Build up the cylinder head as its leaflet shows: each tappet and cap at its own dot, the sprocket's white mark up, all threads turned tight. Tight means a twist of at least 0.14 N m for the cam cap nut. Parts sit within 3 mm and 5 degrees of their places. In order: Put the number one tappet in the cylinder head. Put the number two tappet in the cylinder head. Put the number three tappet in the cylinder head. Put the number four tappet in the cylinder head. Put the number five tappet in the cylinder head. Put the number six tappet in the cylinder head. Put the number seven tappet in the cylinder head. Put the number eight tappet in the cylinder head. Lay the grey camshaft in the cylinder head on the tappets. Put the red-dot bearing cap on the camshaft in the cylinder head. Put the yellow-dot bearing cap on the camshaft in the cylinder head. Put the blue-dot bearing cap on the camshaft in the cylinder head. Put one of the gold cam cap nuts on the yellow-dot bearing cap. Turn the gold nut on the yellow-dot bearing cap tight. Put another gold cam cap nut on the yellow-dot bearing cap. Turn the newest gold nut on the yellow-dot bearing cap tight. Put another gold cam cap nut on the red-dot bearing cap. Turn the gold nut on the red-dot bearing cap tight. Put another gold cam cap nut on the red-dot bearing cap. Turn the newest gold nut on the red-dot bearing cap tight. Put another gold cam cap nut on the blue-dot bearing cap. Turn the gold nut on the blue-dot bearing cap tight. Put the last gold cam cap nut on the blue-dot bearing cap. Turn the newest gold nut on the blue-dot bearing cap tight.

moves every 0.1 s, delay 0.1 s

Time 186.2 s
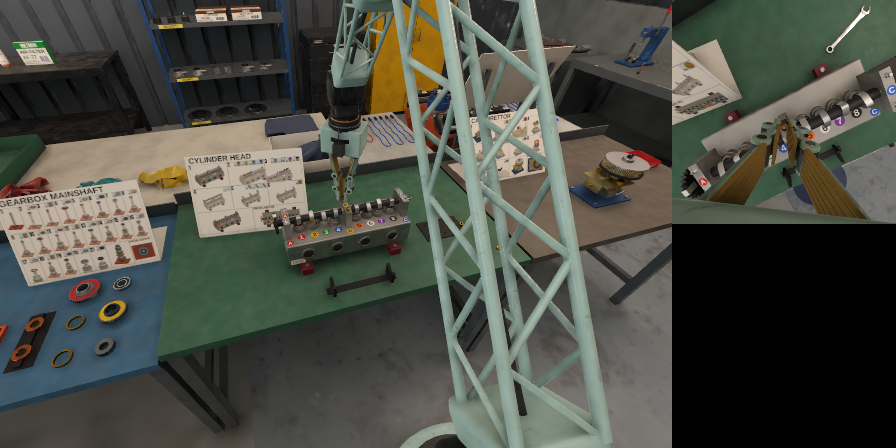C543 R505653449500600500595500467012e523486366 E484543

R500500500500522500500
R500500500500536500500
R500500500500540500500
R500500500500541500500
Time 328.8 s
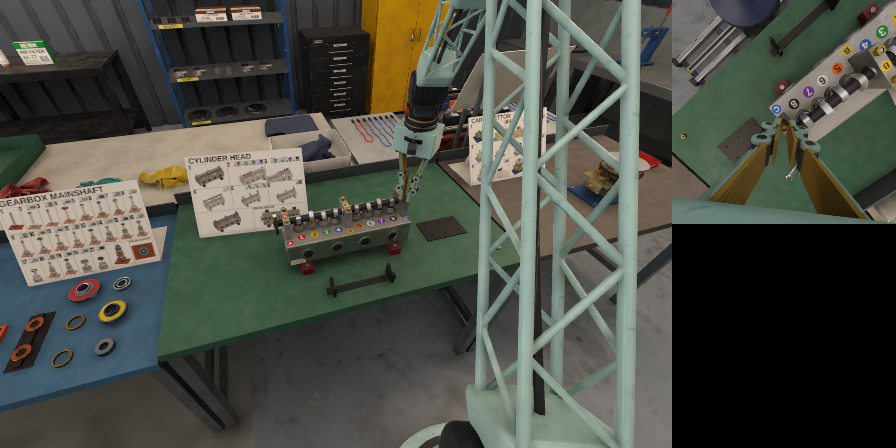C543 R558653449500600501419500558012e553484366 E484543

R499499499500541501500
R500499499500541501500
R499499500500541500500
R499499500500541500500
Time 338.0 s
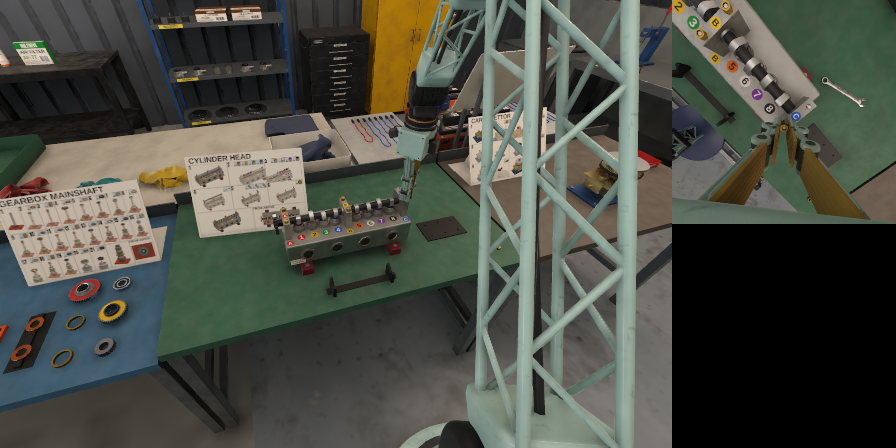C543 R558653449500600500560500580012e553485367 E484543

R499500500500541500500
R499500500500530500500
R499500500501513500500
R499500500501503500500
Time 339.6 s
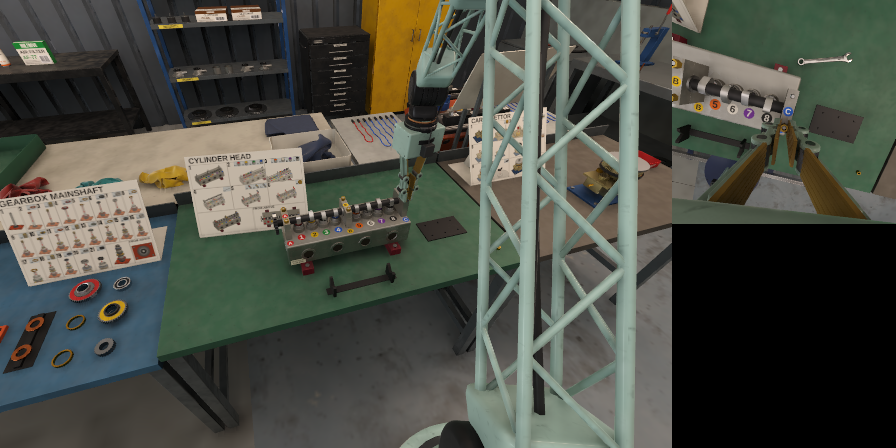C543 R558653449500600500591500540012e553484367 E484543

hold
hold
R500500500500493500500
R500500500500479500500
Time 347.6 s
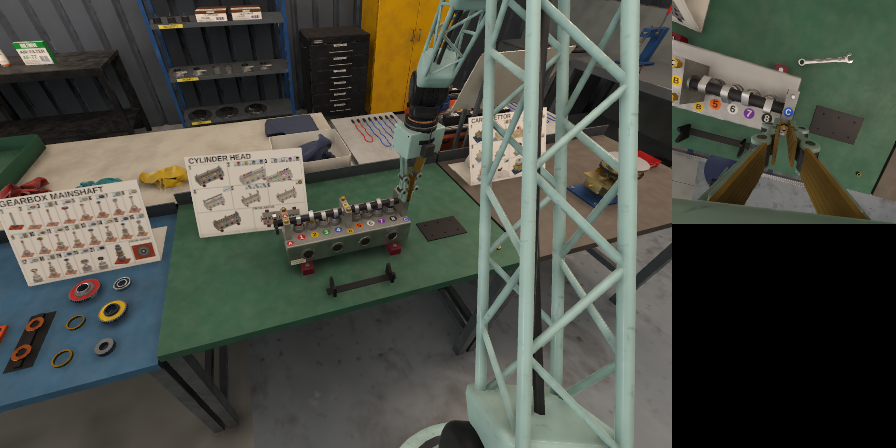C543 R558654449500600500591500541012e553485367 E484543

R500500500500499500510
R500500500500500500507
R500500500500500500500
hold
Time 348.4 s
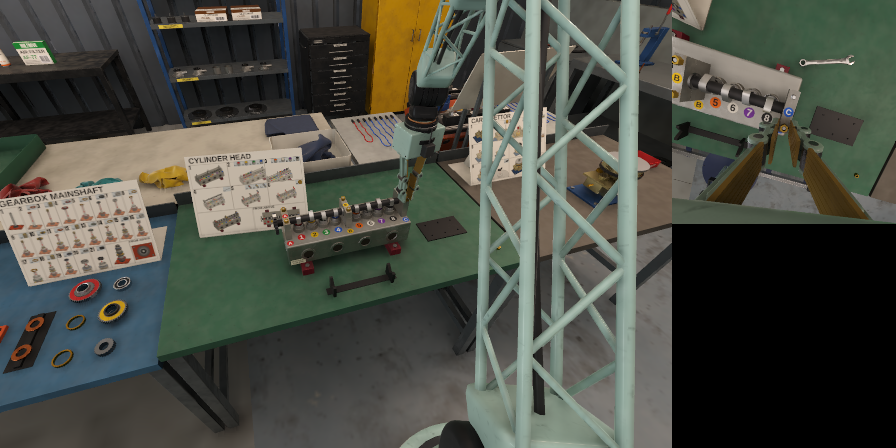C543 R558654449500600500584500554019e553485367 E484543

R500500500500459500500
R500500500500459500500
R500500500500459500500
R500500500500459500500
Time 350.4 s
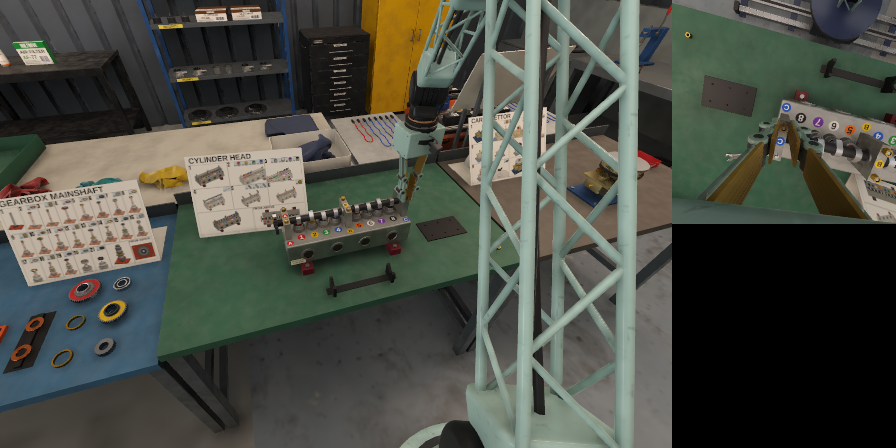C543 R558654449500600500411500455019e553485367 E484543

R500500500500459500500
R500500500500459500500
R500500500500459500500
R500500500501459500500
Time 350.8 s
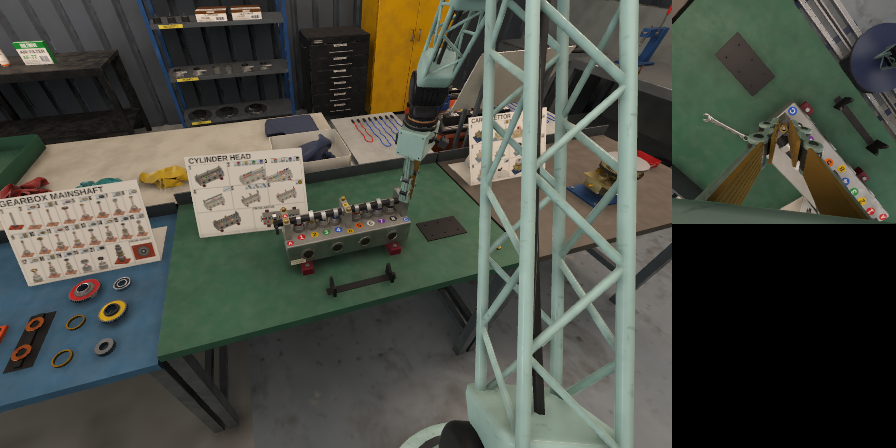C543 R558654449500600500461499408019e553485367 E484543

R500500500501459500500
R500499500500459500500
R500500500500459500500
R500500500500459500500
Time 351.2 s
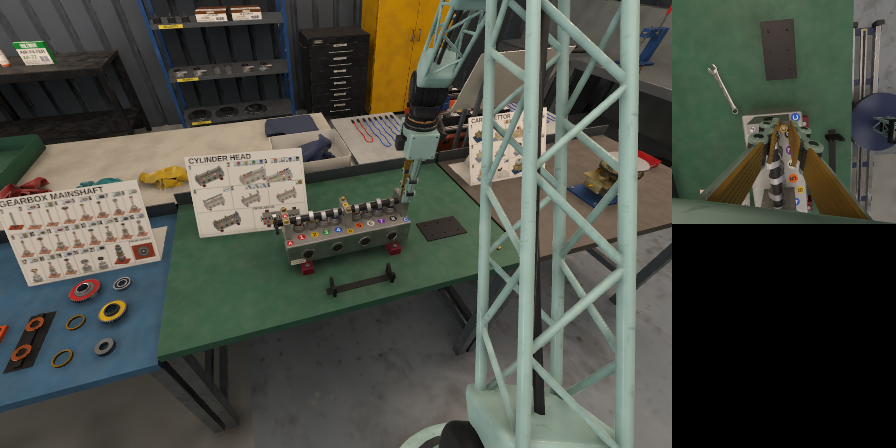C543 R558654449500600500522500402019e553485367 E484543

R500500500500459500500
R500500500500459500500
R500500500500464500481
R500500500500480500500
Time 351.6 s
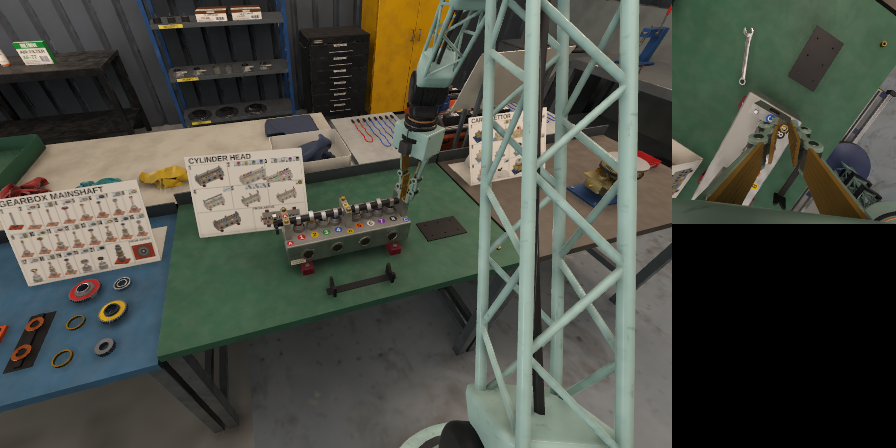C543 R558654449500600500569500428019e553485367 E484543

R500500500
hold
hold
hold
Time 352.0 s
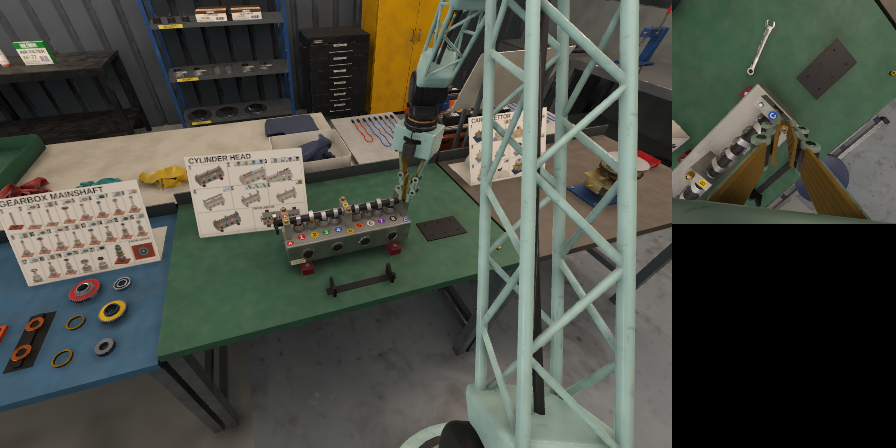C543 R558654449500600500581500442012e553485367 E484543

R500500500500505500500
R500500500500520500500
R500500500500534500500
R500500500500539500500
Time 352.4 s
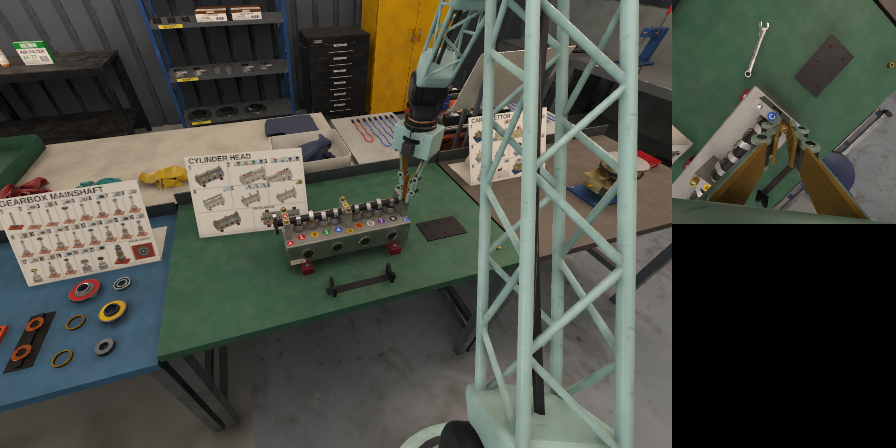C543 R558654449500600500573500431012e553485367 E484543

R500500500500540500500
R500500500500540500500
R500500500500540500500
R500500500500540500500
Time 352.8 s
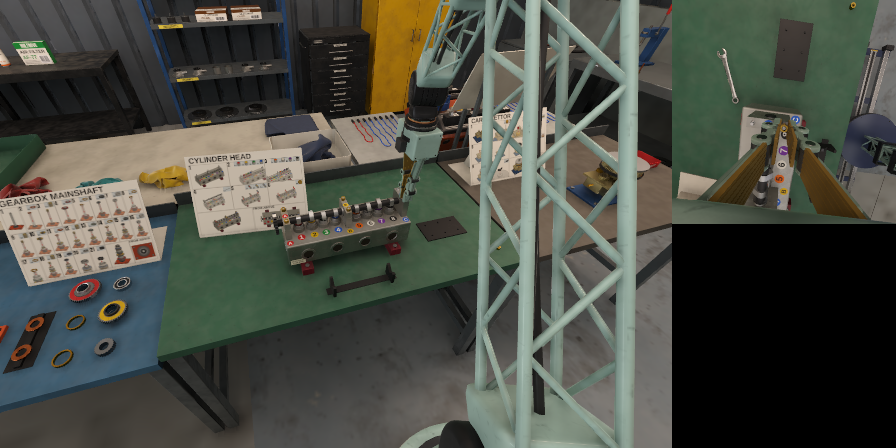C543 R558654449500600500514500401012e553485367 E484543

R500500500500540500500
R500500500500540500500
R500500500500540500500
R500500500500540500500
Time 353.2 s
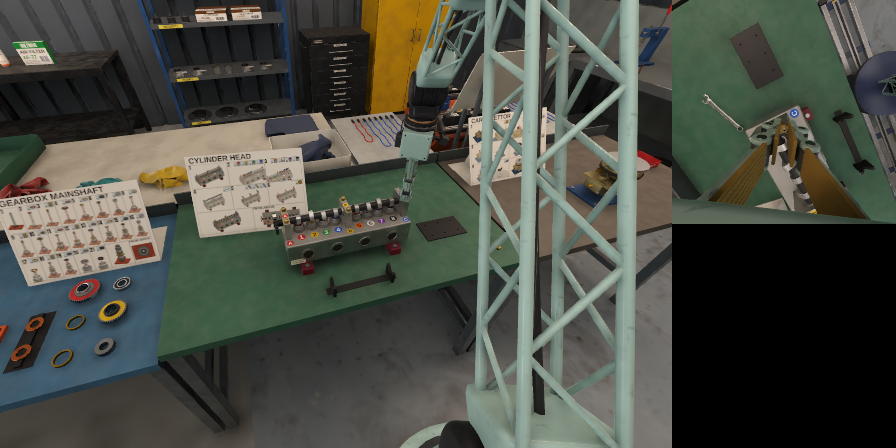C543 R558654449500600500462500408012e553485367 E484543

R500500500500540500500
R500500500500540500500
R500500500500540500500
R500500500500539500500
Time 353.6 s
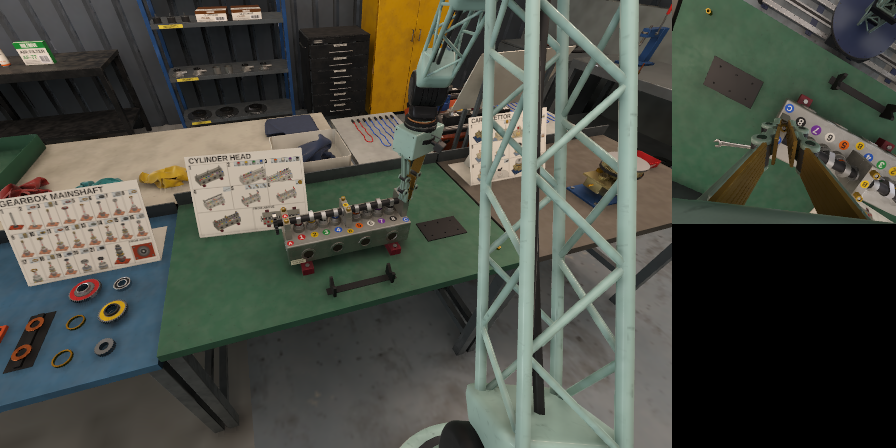C543 R558654449500600500412500453012e553485367 E484543

R500500499500540500500
R500500499500540500500
R500500499500540500500
R500500500500540500500
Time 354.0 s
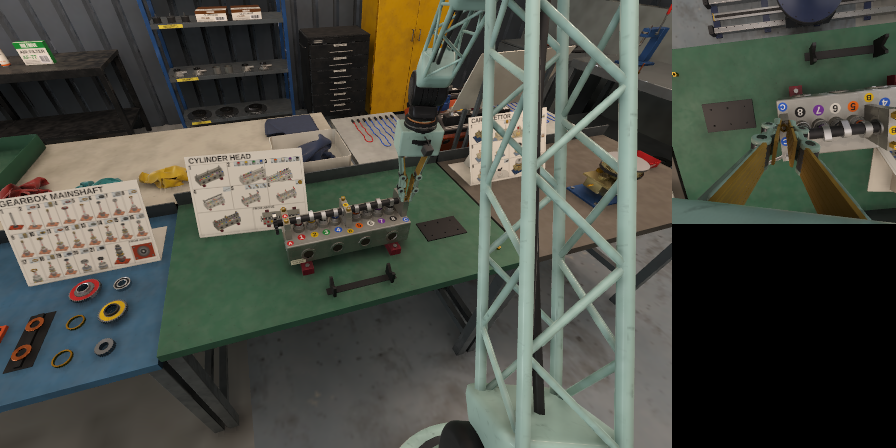C543 R558654449500600500400500504012e553485367 E484543

R500500500500540500500
R500500500500540500500
R500500500500540500500
R499500500500540500500
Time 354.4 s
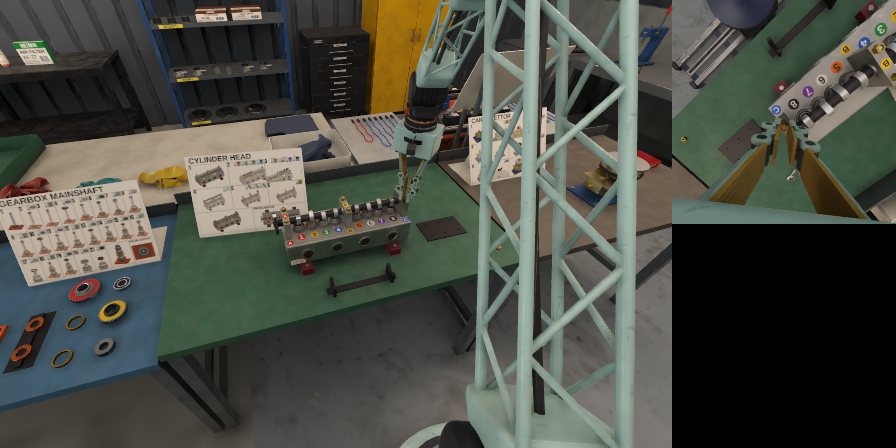C543 R558654449500600500420500560012e553485367 E484543

R499500500500540500500
R500500500500540500500
R500500500500540501500
R500500500500539501500
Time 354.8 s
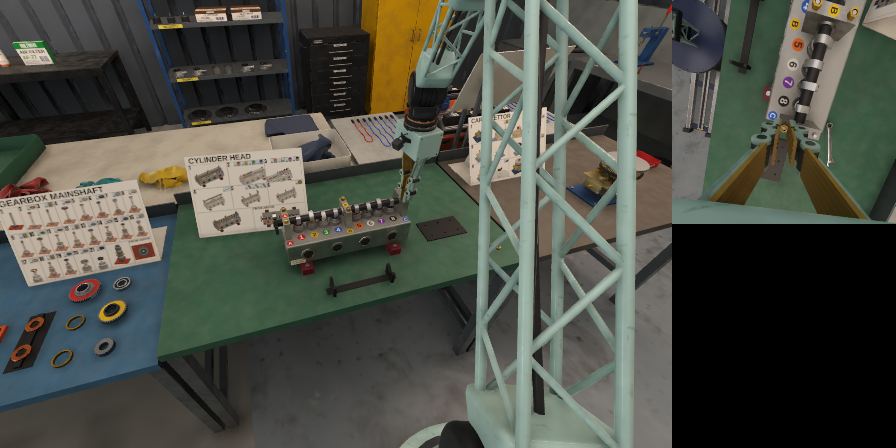C543 R558654449500600500476500597012e553485367 E484543

R499500500500534500500
R499500500500530500500
R499500500500527500500
R500500500500527500500
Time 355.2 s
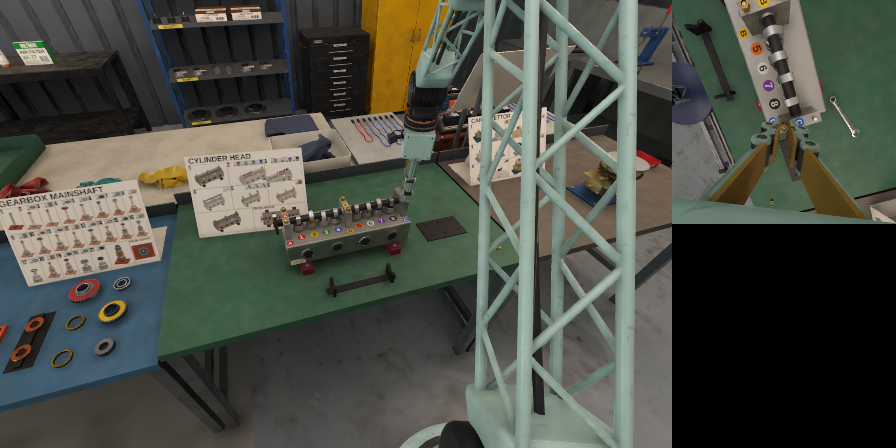C543 R558654449500600500520500598012e553485367 E484543

R500500500500527500500
R500500500500526501500
R499500500501517501500
hold
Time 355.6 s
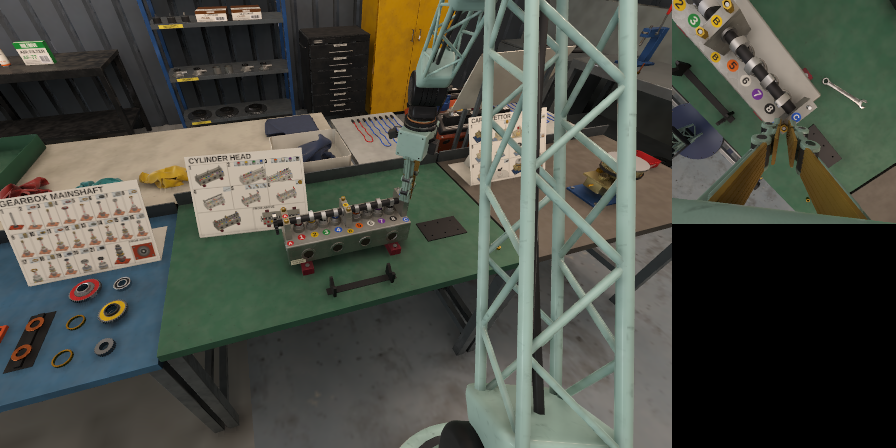C543 R558654449500600500558500581012e553485367 E484543

hold
R500500500499502499512
hold
hold
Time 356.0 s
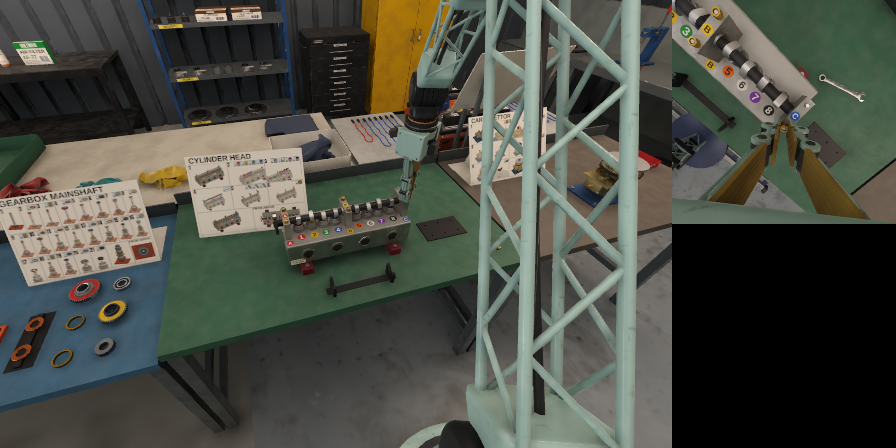C543 R558654449500600500560500580014e553485367 E484543

hold
R500499500500500501500
R502491500500498501500
R508482499500495500500
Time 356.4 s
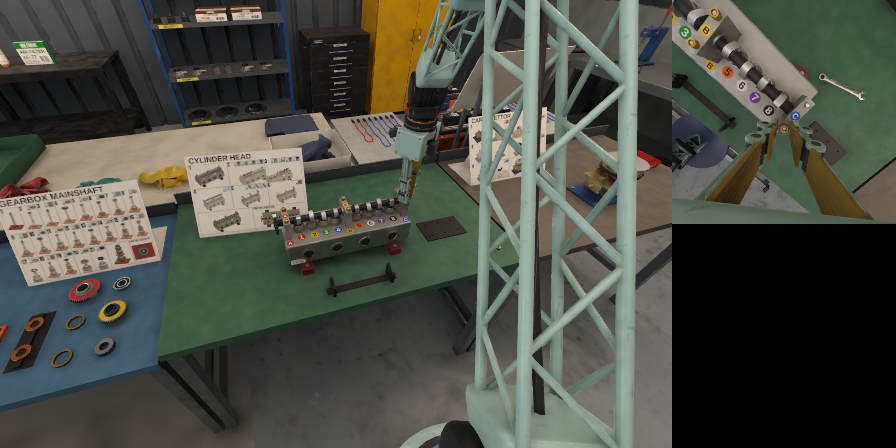C543 R558654449500600500561500579024e553485367 E484543

R525486496500485500500
R545499493500474500500
R556512492500468500500
R557518491500467500500
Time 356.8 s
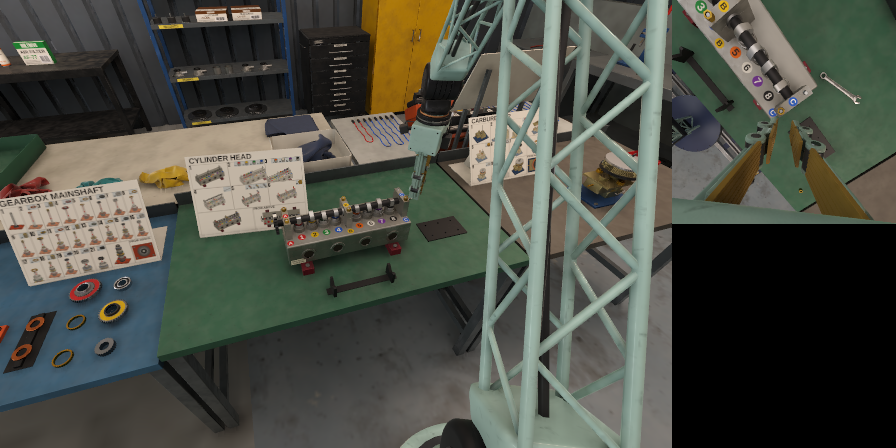C543 R568649448500600500542500591024e559482364 E484543

R556523491499467499500
R556525491500467499500
R555525492500467499500
R555526491500468499500
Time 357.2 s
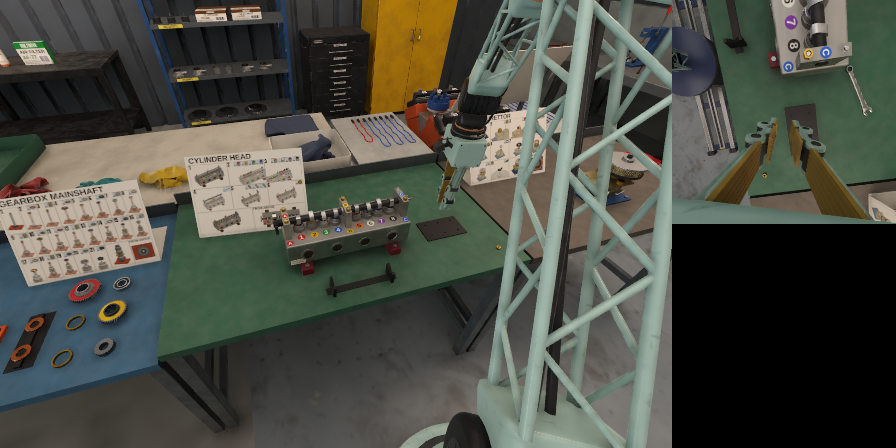C543 R592658444499600500493500600024e574487366 E484543

R554527492501468498500
R554527491501467498500
R554526491501467498500
R554527492500468498500
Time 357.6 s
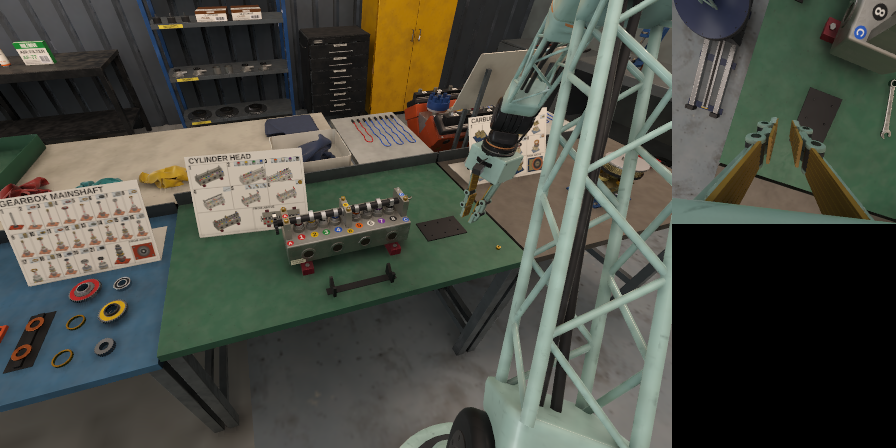C543 R616669441498600500446499584024e590495369 E484543

R554526492501468498500
R552529492501467498500
R547531493501469498500
R532529495501476498500
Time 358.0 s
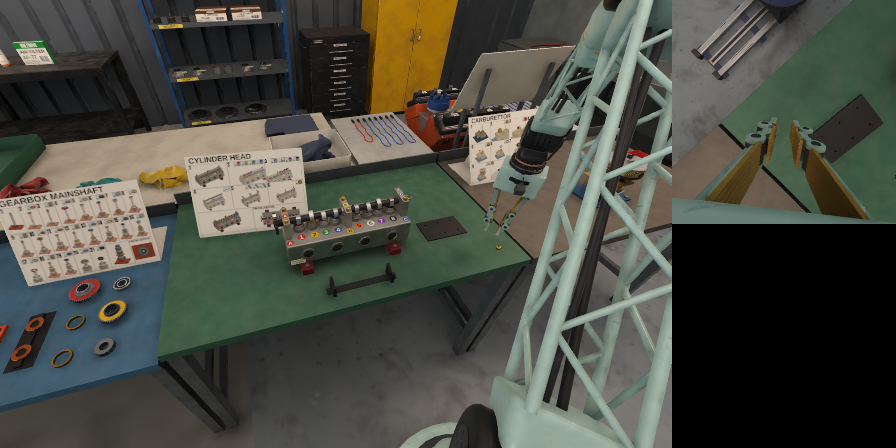C543 R638681437498600500413499549024e606505371 E484543

R517523498501484498500
R505513499500492498500
hold
R499500500501500498500
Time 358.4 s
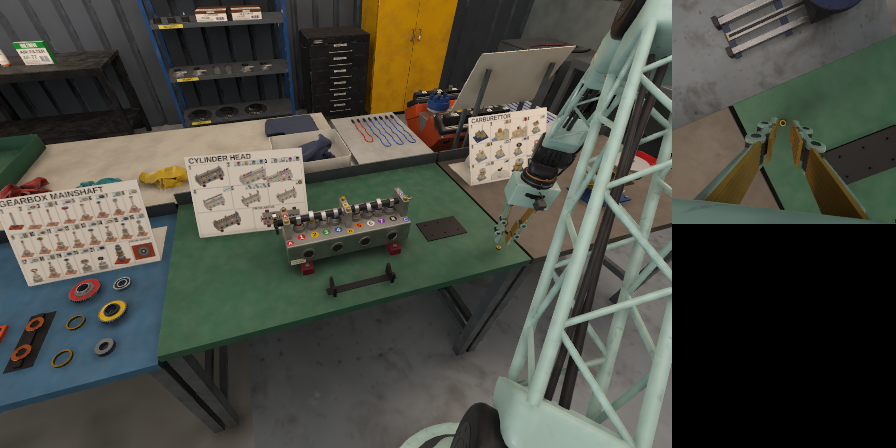C543 R648691436498600499403498524024e613513373 E484543

hold
R500500500500500499500
hold
hold
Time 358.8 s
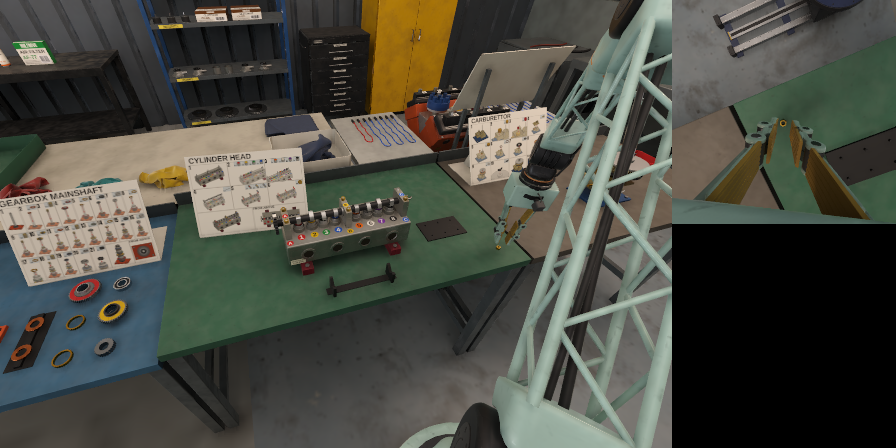C543 R648691436500600500403500524024e613512373 E484543

R500506500
R500512500
R500516500
R500516500
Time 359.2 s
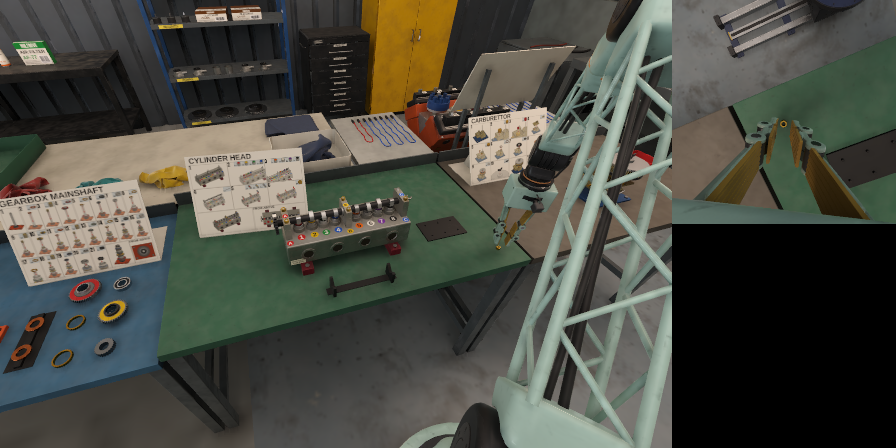C543 R648694436500600500403500524024e614515375 E484543

R500515500
R501513500
R500507500
R500504500500500500476
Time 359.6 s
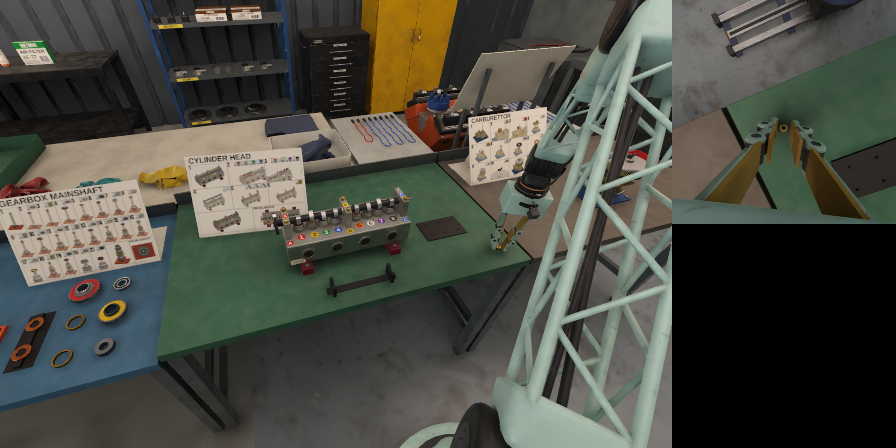C543 R648700436500600500403500524024e615519377 E484543

hold
hold
hold
hold
hold
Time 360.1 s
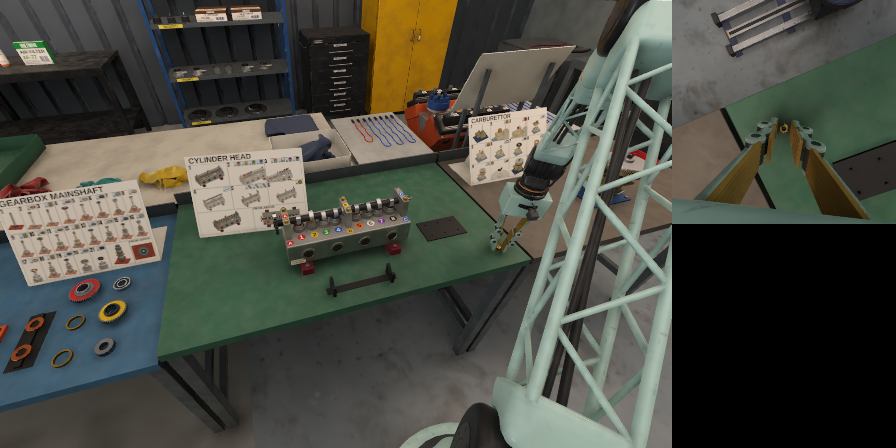C543 R648701436500600500403500524024e615519377 E484543

hold
hold
hold
hold
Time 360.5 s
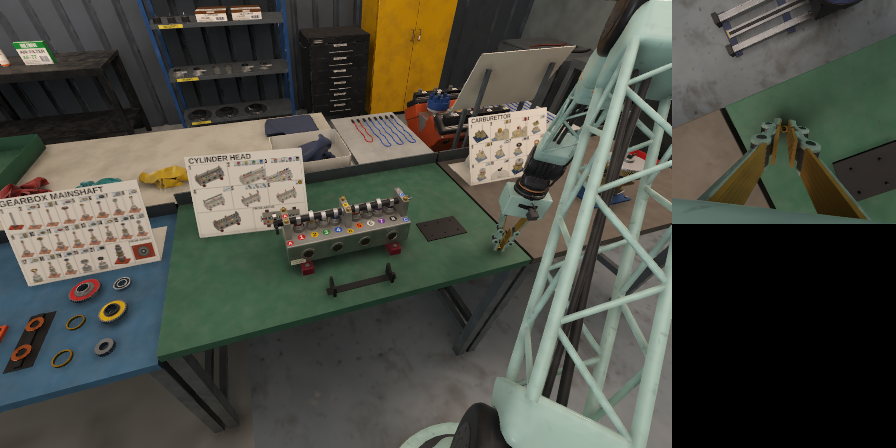C543 R648701436500600500403500524012e615519377 E484543

R500498500
R500490500500498500500
R499479500500494500500
R493465502500482500500
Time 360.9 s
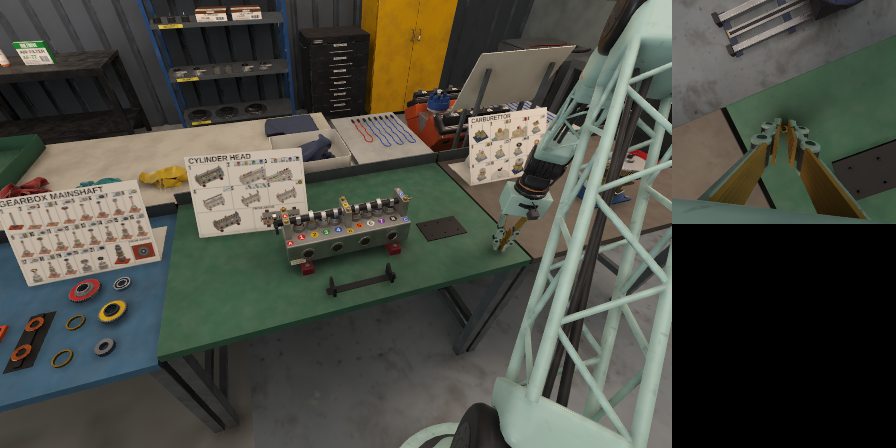C543 R648699436500600500403500523012e614518376 E484543

R485456504500470500500
R471458508499463500500
R458466511498461500500
R450473513498460500500
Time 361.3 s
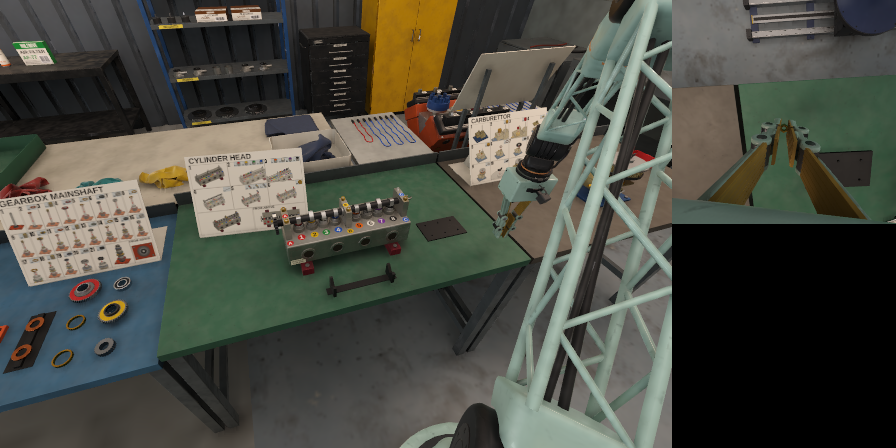C543 R641682438501600501401501484012e607506371 E484543

R448474514499460501500
R447476515499459502500
R448477514499460502500
R447477514499460502500
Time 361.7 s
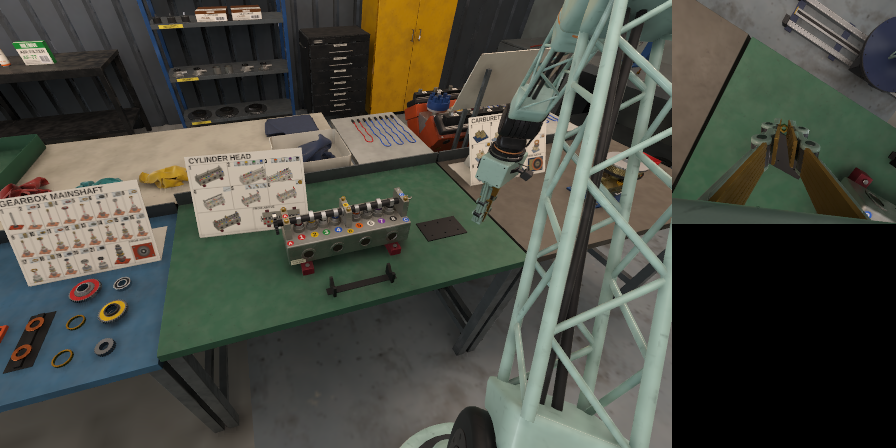C543 R617670444501600500434501425012e587496371 E484543

R447476514500460502500
R447476514500460501500
R448476514499460501500
R447477514499460502500
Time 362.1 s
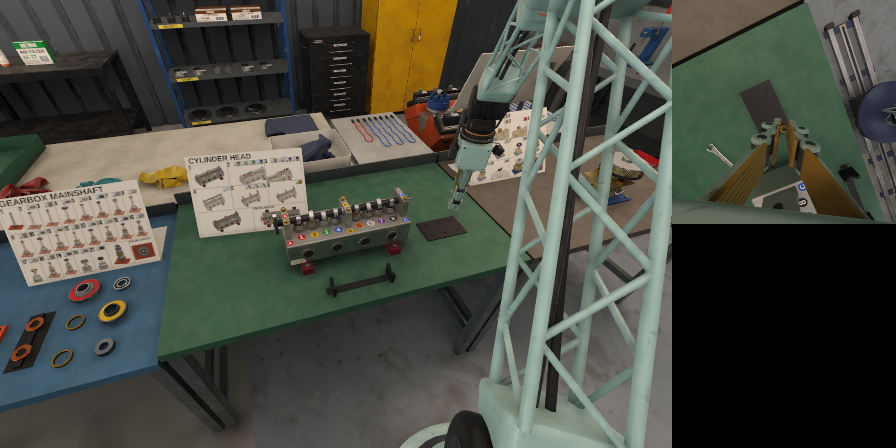C543 R597661449502600500481501402012e575491370 E484543

R446480515499460502500
R446481515500460502500
R446483515500461502500
R447489514500462502500
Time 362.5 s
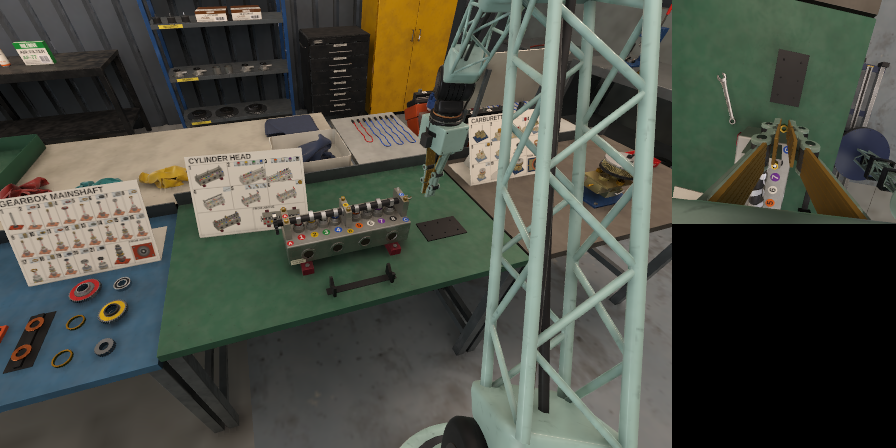C543 R571650456501600500547499412012e558487369 E484543

R451494513500465501500
R465502510500474501500
R479508506500483502500
R492508503501492502500
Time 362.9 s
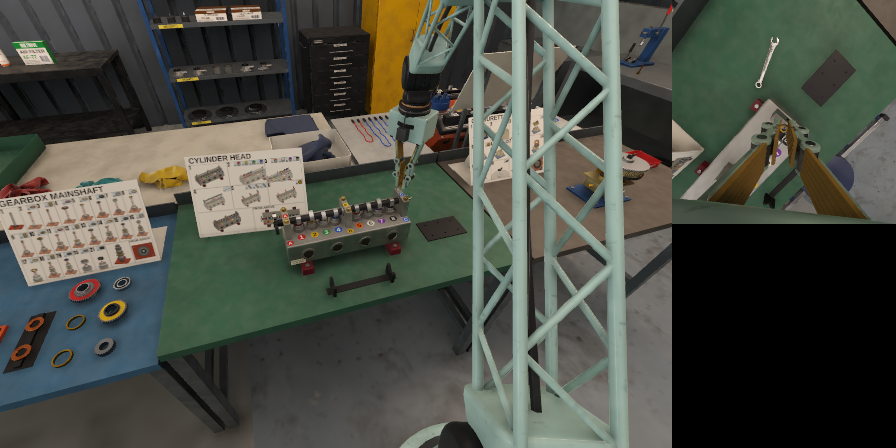C543 R553649461502600499581498442012e549489371 E484543

R498503500
R501499499501500501500
hold
hold
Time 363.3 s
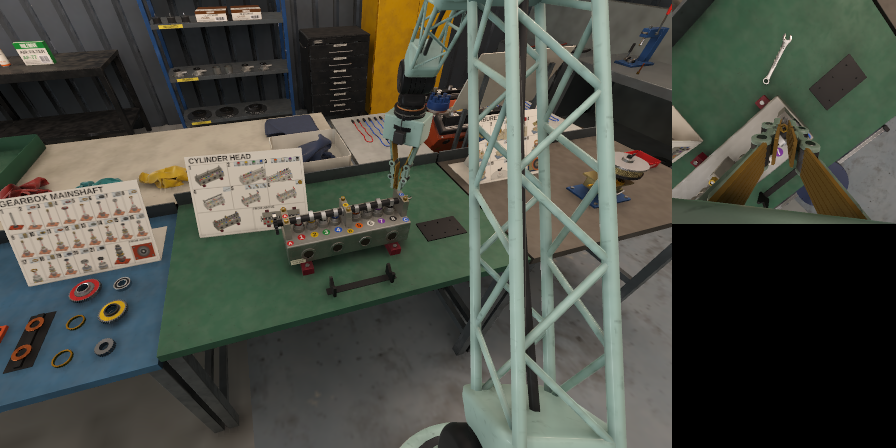C543 R552650461500600501584500446012e549488371 E484543

R501500503
R503500505
R504501506
R504501505
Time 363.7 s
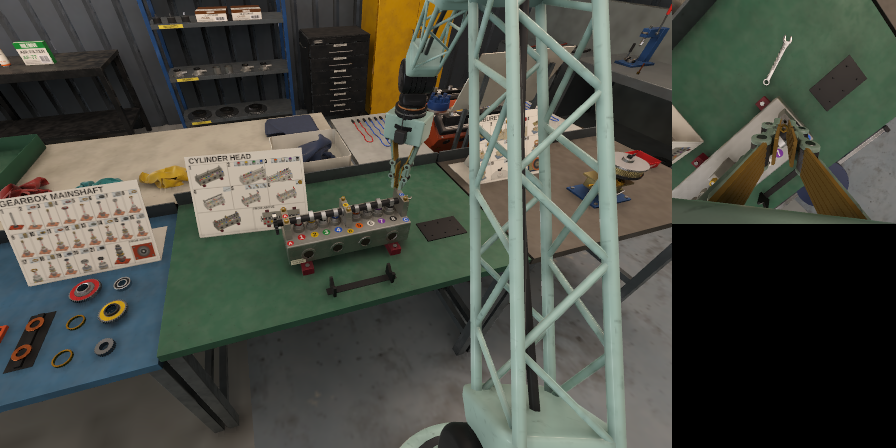C543 R553650462500600500584500446012e550490372 E484543

R502502503
R500503501
R500504500
R500504500
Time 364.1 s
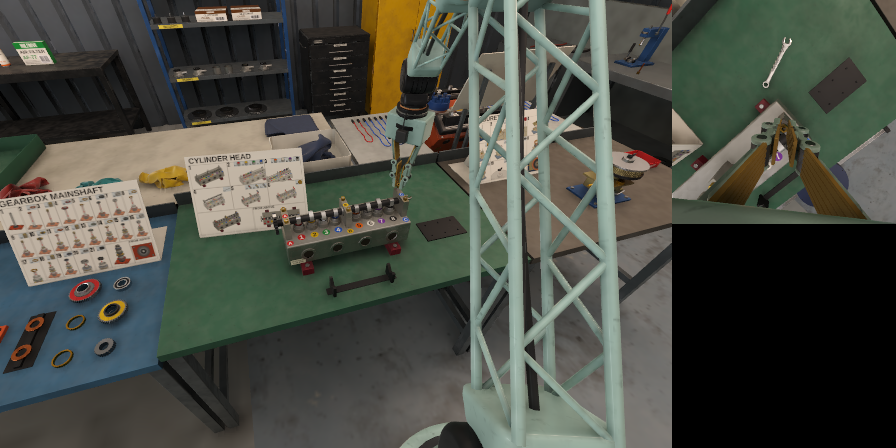C543 R554651464500600500584500445012e550491373 E484543

R500504500
R500504500500503500500
R500503500500517500500
R500501500500533500500
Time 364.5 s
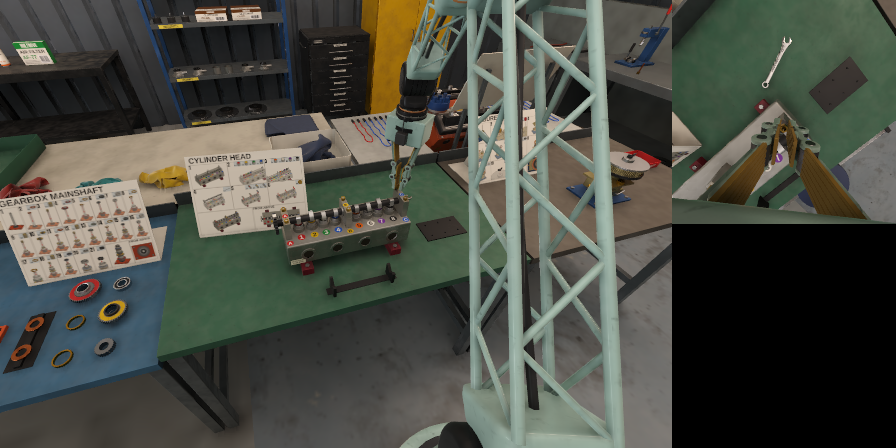C543 R554652463500600500583500444012e550491374 E484543

R500501500500540500500
R500501500500541500500
R499501500500541500500
R499501500500541500500
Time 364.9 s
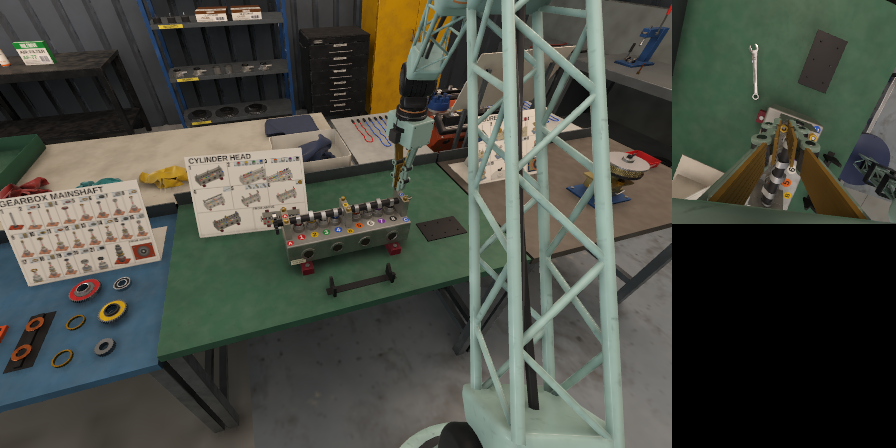C543 R554652463500600500541500409012e550491374 E484543

R499501500500541501500
R500501500500541501500
R500501500500542500500
R499501500500542500500
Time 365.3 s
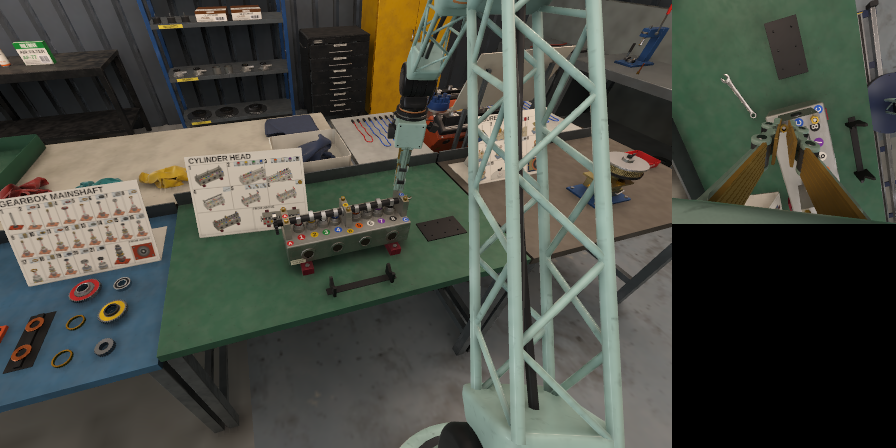C543 R554653463500600500481500402012e550491374 E484543

R499501500500541501500
R499501501500541501500
R500501501500541500500
R500501501500541500500
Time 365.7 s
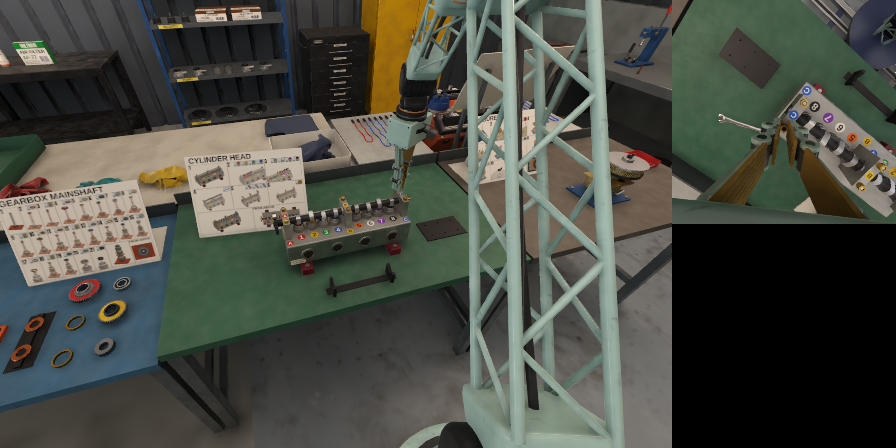C543 R554653463500600500422500438012e550491374 E484543

R500501501501540500500
R499501501501541500500
R499501501500541500500
R500501501500541501500
